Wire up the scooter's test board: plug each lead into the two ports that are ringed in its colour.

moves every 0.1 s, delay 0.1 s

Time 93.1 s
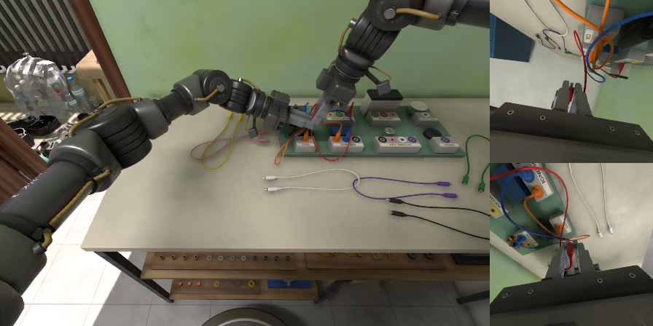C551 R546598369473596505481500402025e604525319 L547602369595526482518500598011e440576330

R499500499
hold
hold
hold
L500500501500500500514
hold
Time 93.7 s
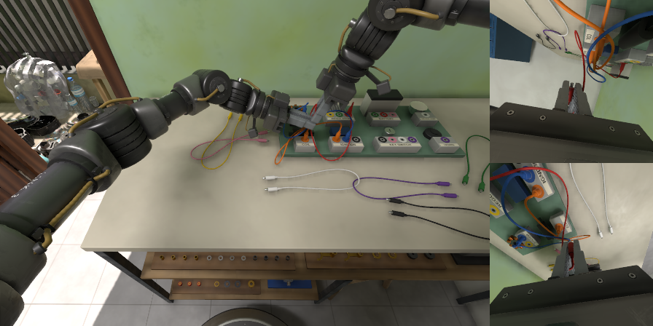C551 R546598370473596505481500402011e604525319 L547602369595526482519500598011e440576330

hold
hold
R504500501 L496498501
R510500502 L488496502
R521500506500504499500 L473493505502500500500
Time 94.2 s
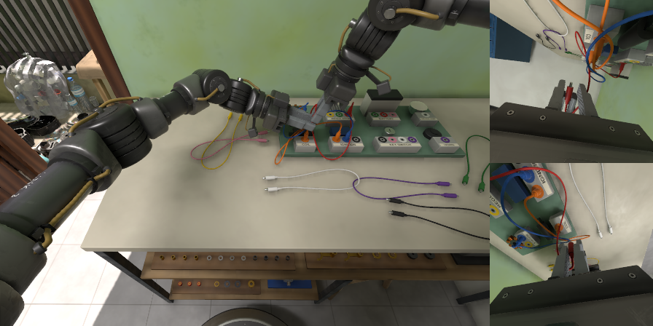C551 R546598369473596505482500402011e604525319 L547602369595526482519500598025e440576331

R531500511500510499500 L458491509504500501500
R539500516500517498500 L450492514514500505500
R542500519500523498500 L452497517527501510500
R543501521500526497500 L460503519538503514500
R544502522500527497500e507501496 L463507522543505517500
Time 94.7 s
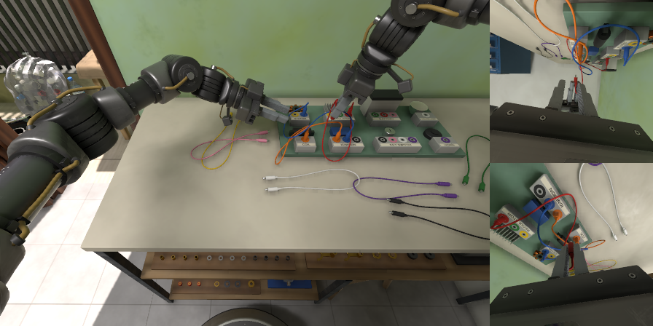C551 R562599376477597510460500409011e609526316 L528599375592537489520479596025e426571331

R543503523501527498500e504496496 L464509523542507519500
R541503522501527499500e504496496 L464511524541509522500
R541502523502528499500 L465512524539511524500
R542503523502528500500 L466512525538513526500
R542505523503528500500 L467513525536515527500
